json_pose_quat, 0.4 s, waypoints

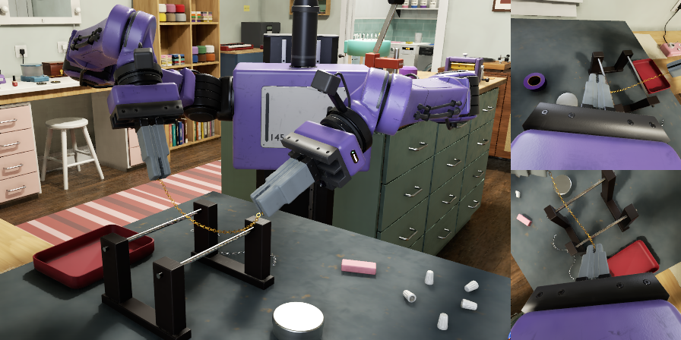R 618 -237 1009, 44 26 -86, 52 -85 1, 3. L 727 -83 1007, 47 -72 -51, -84 -55 0, 3. Camera 1292 -83 1225, -95 -2 -30, -3 100 1
{"right": {"position": [0.618, -0.237, 1.009], "rotation": [0.068, -0.928, -0.262, -0.256], "gripper": 0.003}, "left": {"position": [0.727, -0.083, 1.007], "rotation": [0.236, 0.764, -0.414, 0.434], "gripper": 0.003}}

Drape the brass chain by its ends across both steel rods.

{"right": {"position": [0.619, -0.235, 0.961], "rotation": [0.074, -0.928, -0.261, -0.257], "gripper": 0.000}, "left": {"position": [0.726, -0.085, 0.962], "rotation": [0.237, 0.764, -0.418, 0.430], "gripper": 0.000}}
